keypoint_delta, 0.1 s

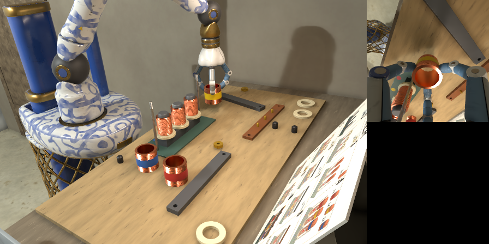R 68 400 1002, 0 100 0, 82 0 -57, 52, tips 0 -35 140, 29 16 137, -29 16 137. Base. Camera 498, -4 46 89, 100 9 0

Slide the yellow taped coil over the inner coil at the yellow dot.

R498447498512500492488500509t500508497i489494495m511494495 B500500500
